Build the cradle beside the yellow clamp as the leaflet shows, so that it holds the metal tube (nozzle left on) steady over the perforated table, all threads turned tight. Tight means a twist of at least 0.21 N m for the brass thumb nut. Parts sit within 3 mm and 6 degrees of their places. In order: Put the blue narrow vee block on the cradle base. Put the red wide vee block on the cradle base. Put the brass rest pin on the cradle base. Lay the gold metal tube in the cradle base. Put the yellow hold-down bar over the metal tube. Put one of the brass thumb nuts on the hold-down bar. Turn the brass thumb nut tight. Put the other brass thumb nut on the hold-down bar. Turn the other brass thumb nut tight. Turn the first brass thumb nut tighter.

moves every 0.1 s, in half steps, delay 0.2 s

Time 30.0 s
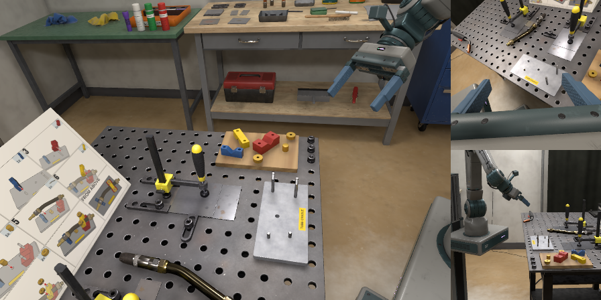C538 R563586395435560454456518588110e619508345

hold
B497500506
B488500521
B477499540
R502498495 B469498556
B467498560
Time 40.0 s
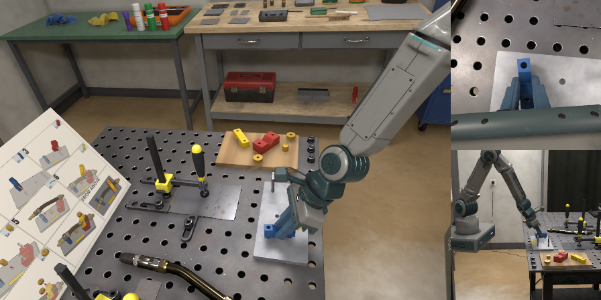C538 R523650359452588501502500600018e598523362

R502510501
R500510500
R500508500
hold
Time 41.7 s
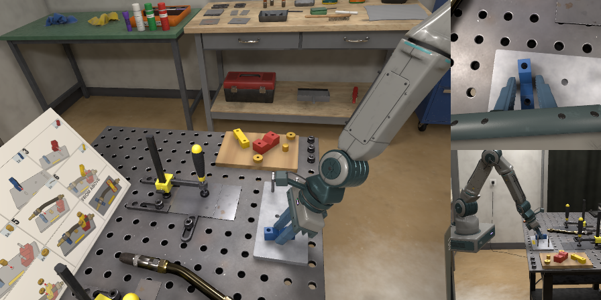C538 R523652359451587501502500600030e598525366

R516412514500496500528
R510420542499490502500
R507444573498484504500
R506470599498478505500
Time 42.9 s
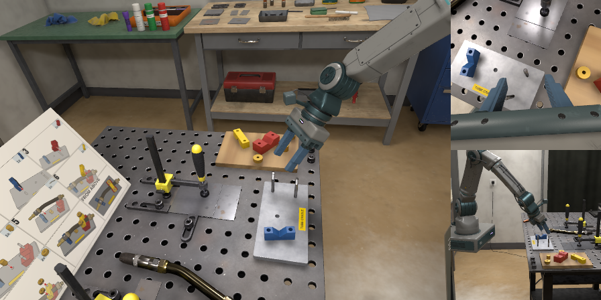C538 R530630401447583481470503595058e617524375

R507498608499476506500
R509498609498476505500
R508498606497476507500
R507500608497476507500
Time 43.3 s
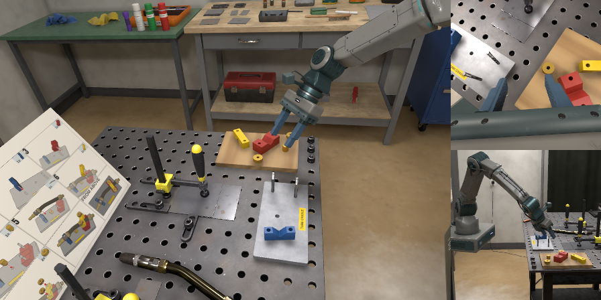C538 R531629424447580470453502588058e617536390

R506510601499478506500
R497532580499482506500
R492550553500486504500
R491552525
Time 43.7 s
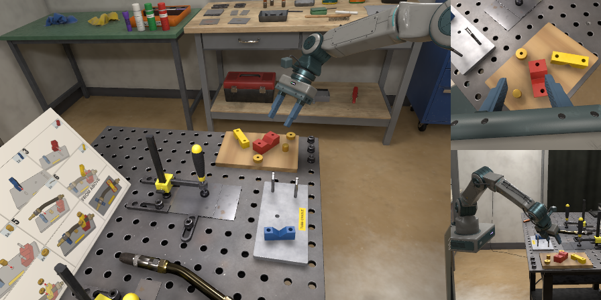C538 R533630446450577460438501579058e613554404

R490538502e496530514
hold
R500504500
hold
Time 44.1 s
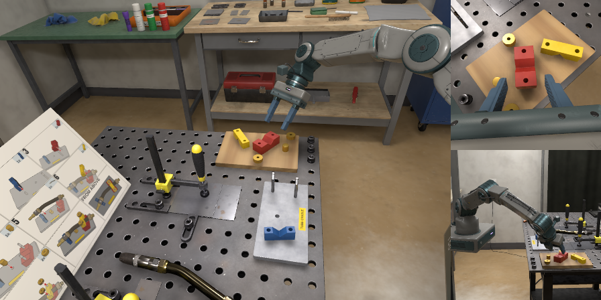C538 R531640452451576456433500575058e609568410

hold
hold
R490516489
R477532479
R469546471
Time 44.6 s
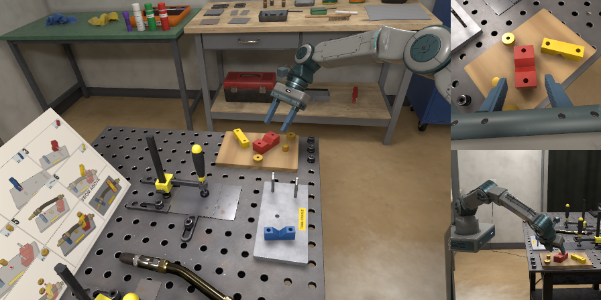C538 R531640452451576457434500575058e610568410

R468546473499500502500
R476538476
R483524484
R492510492
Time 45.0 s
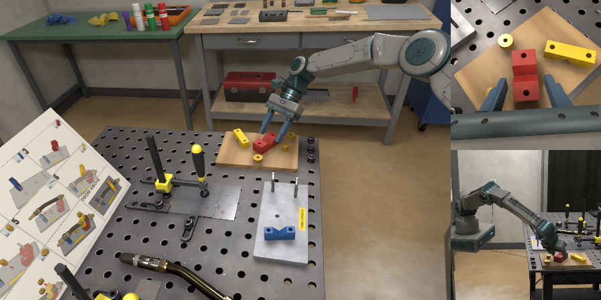C538 R527647448451576457434500575058e607570410

hold
hold
R500500500500500500460
R500500500500500500460
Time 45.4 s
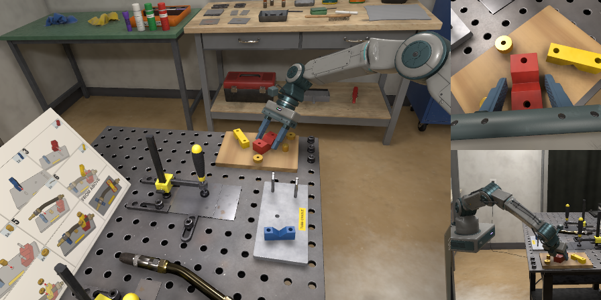C538 R524652445451575456434500575058e606571410

R500500500500500500460
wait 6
R501500498
hold
hold
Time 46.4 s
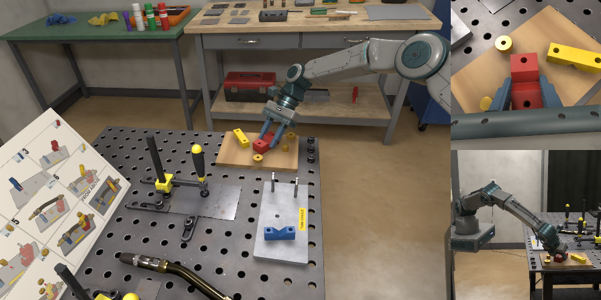C538 R524652445451575456434500575040e606571410

hold
R499478497
R501456494500504500500
R502442477500516500500
R504448456500526500500
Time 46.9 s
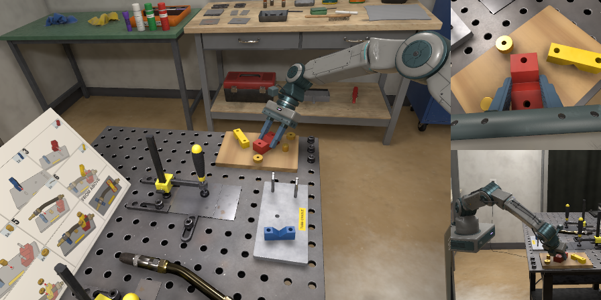C538 R524651445451575456434500575040e606570410

R504460443500534500500
R505474439500536500500
R506482437498538499500
R508484438498538499500
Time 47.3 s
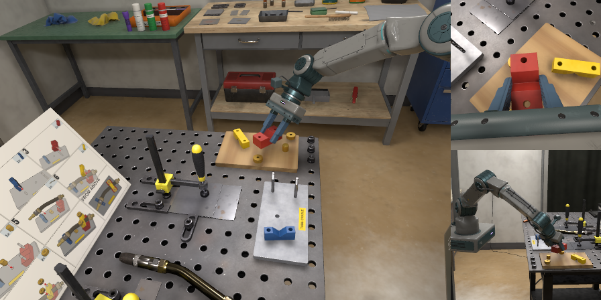C538 R524641439445575463444500583040e612554403

R508484438500538500500
R508484438500538500500
R508482438500538500500
R508482438500536500500
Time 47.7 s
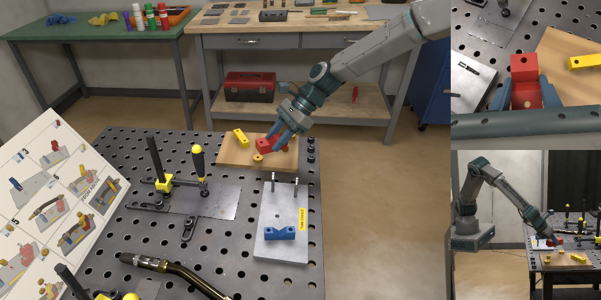C538 R525637424437575482473500596040e618538393

R508484438500536500500
R510484439500538500500
R511484437498538499500
R511484437498536499500
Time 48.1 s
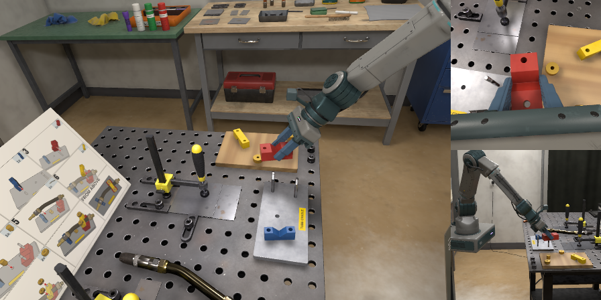C538 R527634412435576500500500600040e623528382

R511486441500534500500e525490489
R509490449500532500500e517494492
R505500463499524502500e505502504
R502512475499514502500e497512516
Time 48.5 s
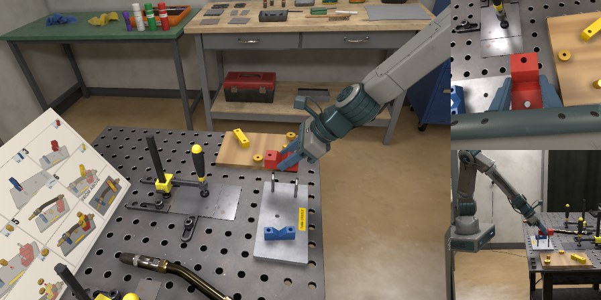C538 R529631400437576515523500597040e628524377

R500514489e499514522
R502510496e500512515
Re500506504
hold
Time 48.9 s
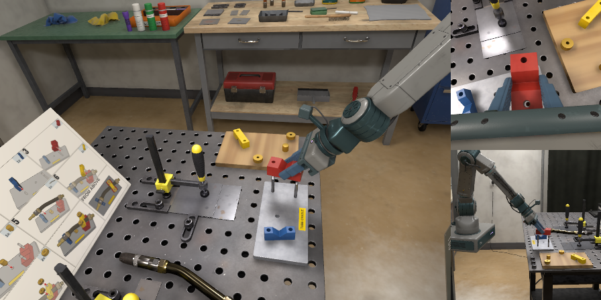C538 R530632393439576524538500593040e629525380

hold
hold
R500500500
R499506502502502501500
R499510502
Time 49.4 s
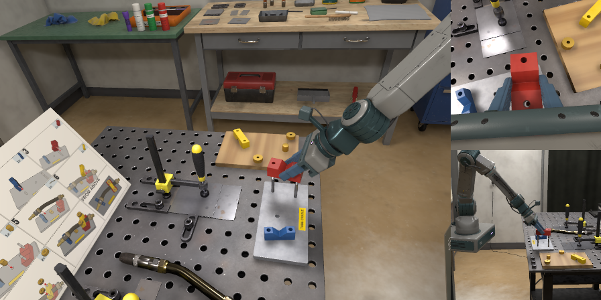C538 R530633393439576524538501593040e629526380

R500510500
R500510500
R500512500
R502510501
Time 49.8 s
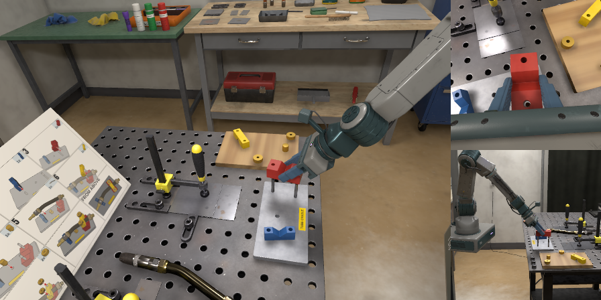C538 R530634393439575525539500592040e629528383

R502510501
R500510500
R500510500
R500508500
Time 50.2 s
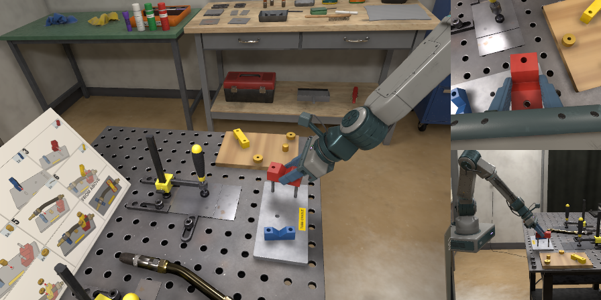C538 R530637393439575525538500592040e629531386

R497506501
R497502501
R502500496
R503500497
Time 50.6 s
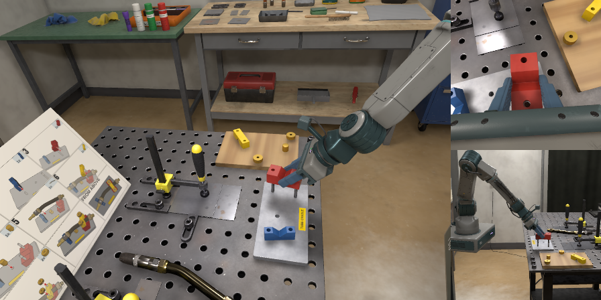C538 R530639393439575525538500592040e628533388

R504500502
R502500505
R499500502
R497500497500500500500
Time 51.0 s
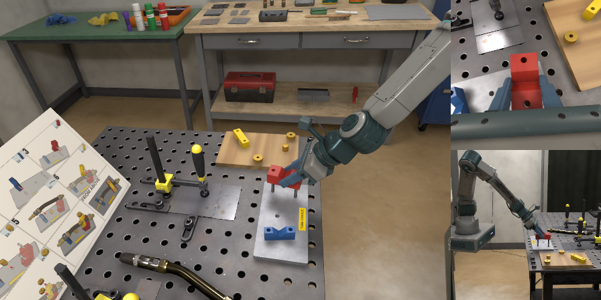C538 R530639393439575525538500592040e628533388

R501500498
R505500502
R501498503
R495498502
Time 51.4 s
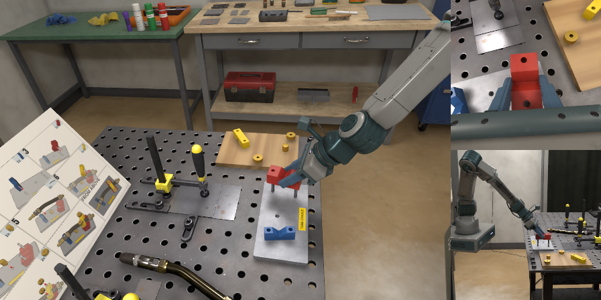C538 R530639393440576525538500592040e628533388

R496498498
R502500495
R503502497
R502506501
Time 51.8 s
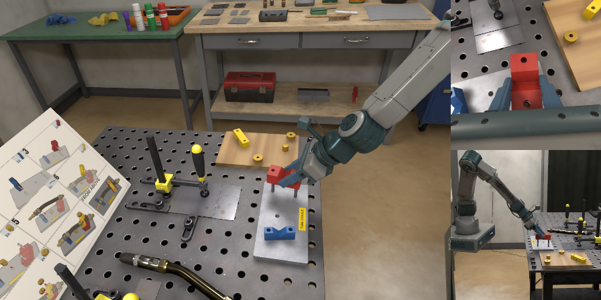C538 R530639393440576525538500592040e628533388

R499508502
R499510502
R500510500
R500508500
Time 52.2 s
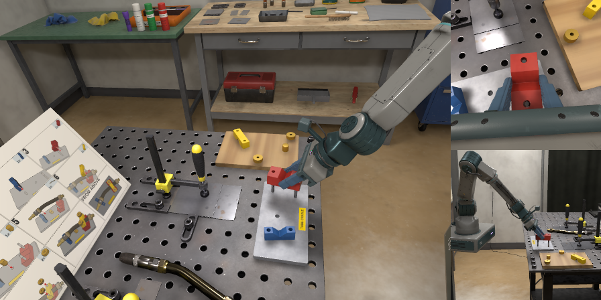C538 R530640393439576525538500592040e628534390

R500508500
R500510500
R500510500
R500510500
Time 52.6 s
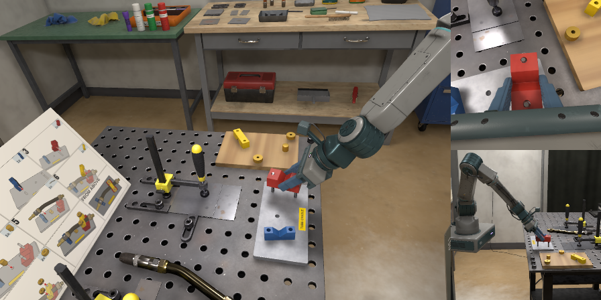C538 R530642393439576525538500592040e627536392

R500510500
R500510500
R500510500
R500510500
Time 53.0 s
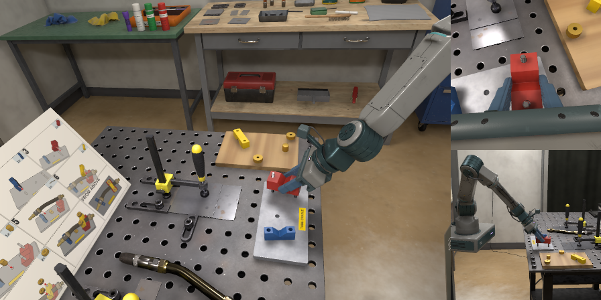C538 R530645393439576525538500592040e627539394

R500510500
R500510500
R500510500
R502510501
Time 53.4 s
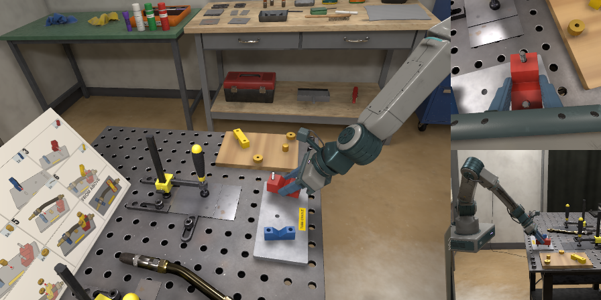C538 R530647393439576525538500592040e627541396

R500510500
R500510500
R500510500
R500510500
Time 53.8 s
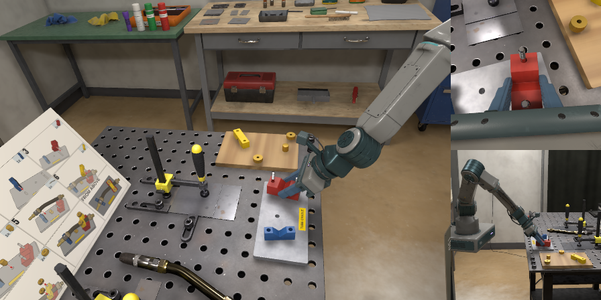C538 R530650393439575525538500592040e626544398

R500506500
R500502500
hold
hold
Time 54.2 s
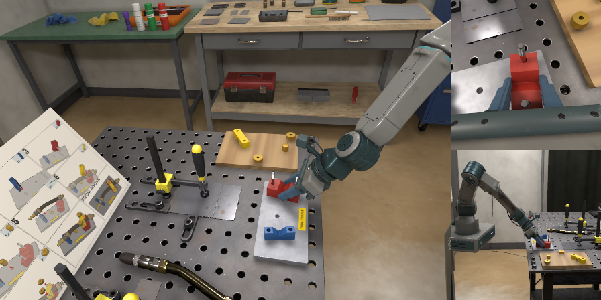C538 R530651393439575525538500592040e626546400

R500500500
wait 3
R500500500500500500512
hold
R500498500
R511488494
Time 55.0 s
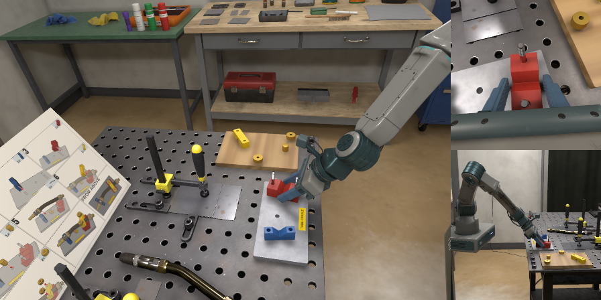C538 R530651393439575525538500592052e626546400

R525472489
R529444489
R523420493
R516408509500506500500
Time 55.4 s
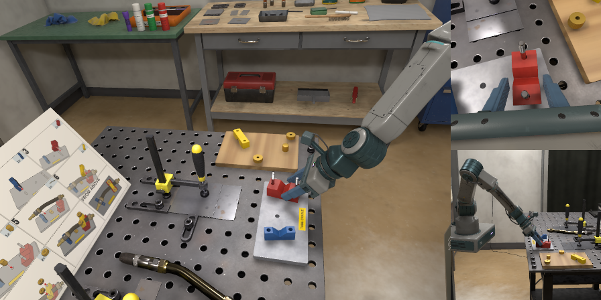C538 R533647392439575525538500592052e628543398

R511410529498512499486
R514430561498522499500
R520456588500530500500
R526480604500534500500
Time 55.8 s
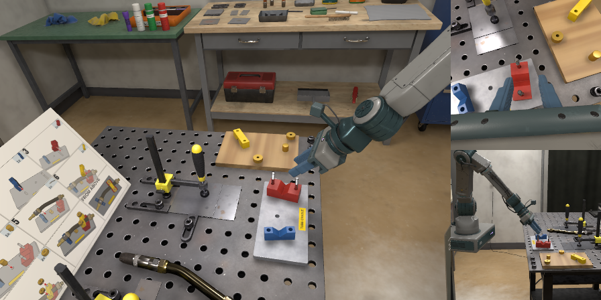C538 R536631394441576527542500591038e633524377

R527494606500536500500
R526506604501538498500
R523522600501536498500
R515544585500528500500
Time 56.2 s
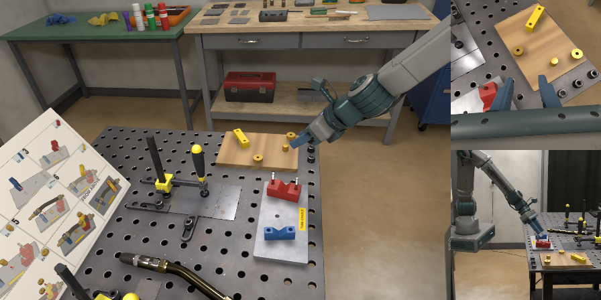C538 R542625417450576542564501576038e631519369

R506562562500518500500e501558586
R499560537e500556574
R497546516500504500500e500542550
R498524505e499522526
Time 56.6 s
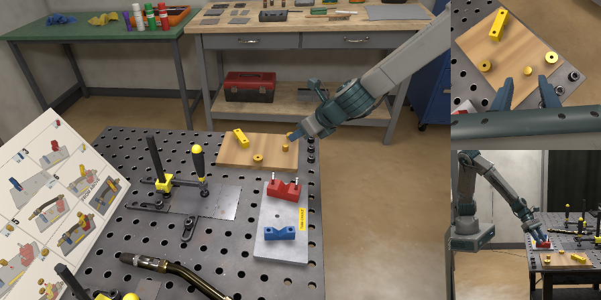C538 R544635433459577549577500564038e629527381

Re500508511
hold
hold
R490516509
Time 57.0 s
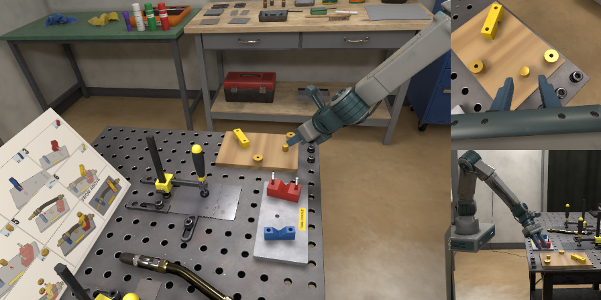C538 R544640434459576550578500563038e629533388

R480534520
R474546528
R476544529
R482534521502498501500
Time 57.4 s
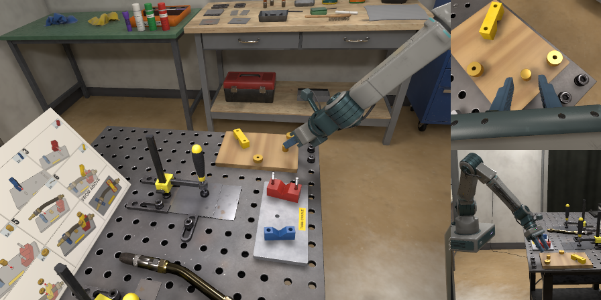C538 R541645436459577550578500563038e627536392

R489522515
R495510507
hold
hold
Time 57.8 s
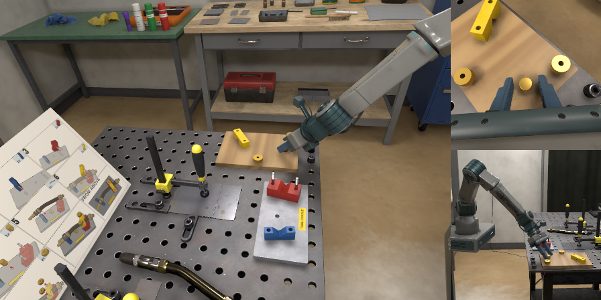C538 R538651440459576550577500564038e624544398

R500500500500500500462
hold
hold
hold
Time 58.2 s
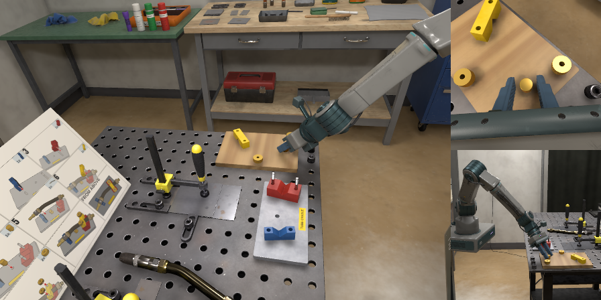C538 R538651440459576550577500564033e624544399

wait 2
R500478500
R499454497
R499426488
R495414476e498432431
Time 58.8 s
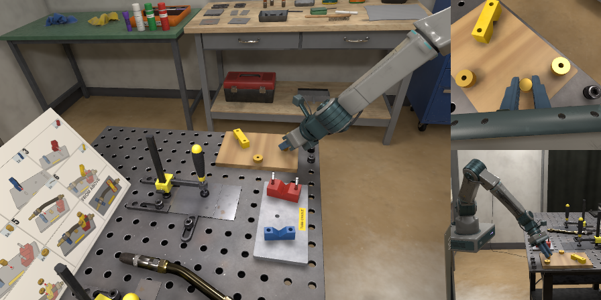C538 R537650441459576550577500564019e624543398

R489414456500496500500e498432425
R483426434500494500500e496440424
R481448415500492500500e493452431
R476468402498492499500e490464443
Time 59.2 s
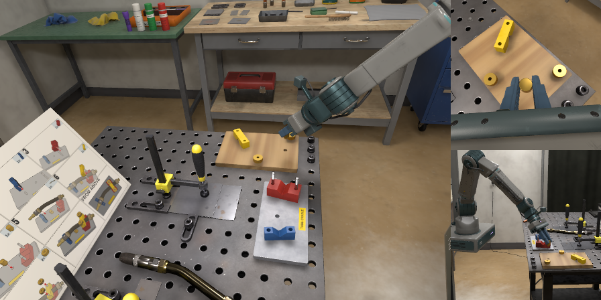C538 R536632434458576549576500565019e624530385

R476486397498492499500e488474458
R475496395500490500500e485482465
R475502395500490500500e483486470
R475502393500492500500e480490471
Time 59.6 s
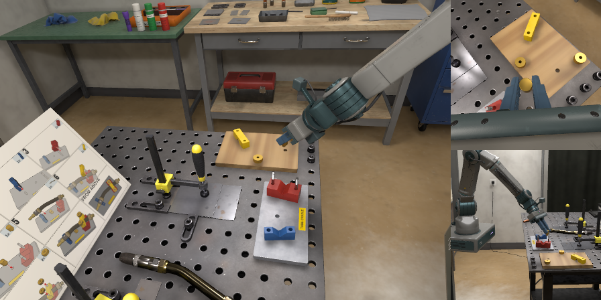C538 R531625414455576546572500569019e622522372

R475506395498492499500e477494479
R476516397498492499500e471502491
R478536407500492500500e460518517
R481558419500492500500e447536540
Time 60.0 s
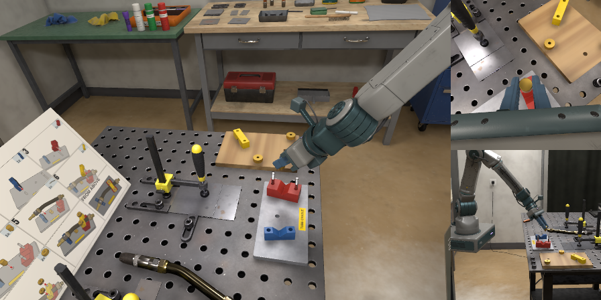C538 R527626394453576544568500573019e618519367

R486574443e439552558
R492578468500496500500e439560563
R498566486e454554554
R500548496
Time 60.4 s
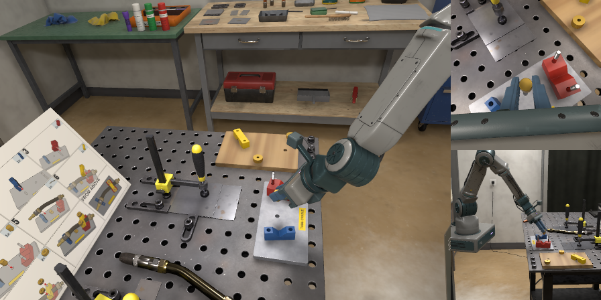C538 R523637378451576542565500576019e608526373

R501526498
R500508500
hold
hold
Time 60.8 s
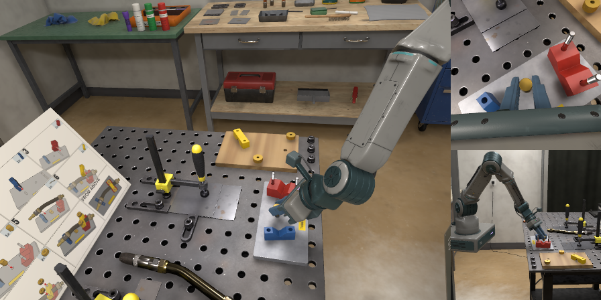C538 R523647376450576541564500577019e600535382

R500500500
R502504501498500499500
R501508503
R501510503
R500510500
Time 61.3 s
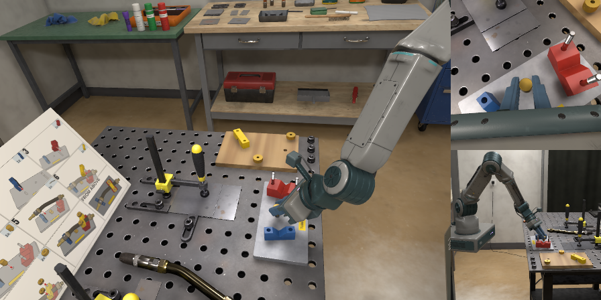C538 R523648376450577541564500577019e600535382

R500510500
R502510501
R502510501
R500510500
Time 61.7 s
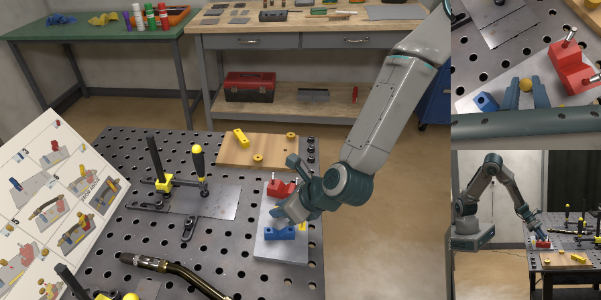C538 R523650376451577541564500577019e599537384

hold
R500500500
hold
hold
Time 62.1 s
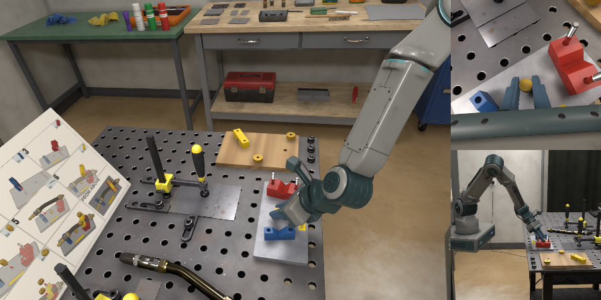C538 R523651376451577541564500577019e598538385

hold
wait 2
R500500500500500500514
hold
hold
